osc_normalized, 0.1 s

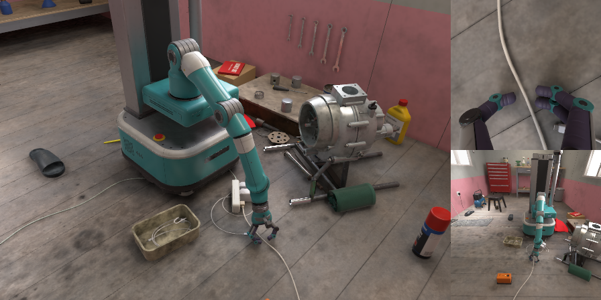R 578 -94 4, 37 -17 -92, -48 -88 -3, 25, tips 0 -20 109, 10 19 109, -10 18 109. Camera 1058 -796 1021, -57 58 -59, 71 70 1

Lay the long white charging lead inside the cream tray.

[-0.003, -0.003, 0.004, 0.000, 0.000, 0.000, 0.48, 0.000, 0.000, 0.000, 0.000, 0.009, 0.000, 0.000, 0.018, 0.002]
